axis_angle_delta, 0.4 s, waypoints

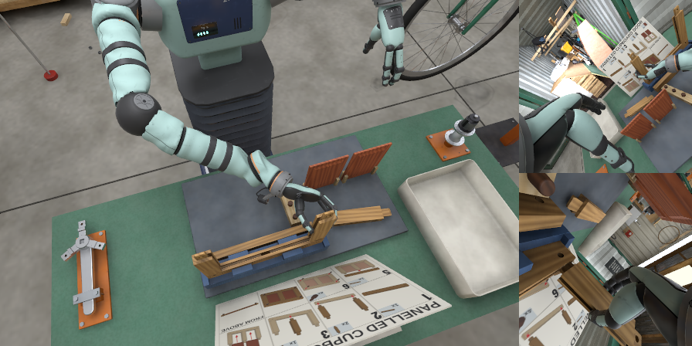R 655 84 174, 100 1 -1, -1 100 -1, 32, tips 13 17 104, 17 61 105, 3 61 105. L 407 282 365, 0 0 -100, -100 0 0, 81, tips 13 10 103, 18 -89 104, 3 -90 105. Base. Camera 814 -98 832, -44 12 -89, 29 96 -2

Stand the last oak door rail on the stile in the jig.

right position: 0.0 0.0 -0.8; rotation: -0.83 -0.56 -0.01 0.5; gripper: 1.7; thumb: 0.1 1.9 -0.4; index: 0.0 -1.3 -0.3; middle: 0.1 -0.7 -0.2
left position: 0.0 -0.1 0.0; rotation: 0.75 0.53 -0.41 0.1
base: 0.0 0.1 0.0
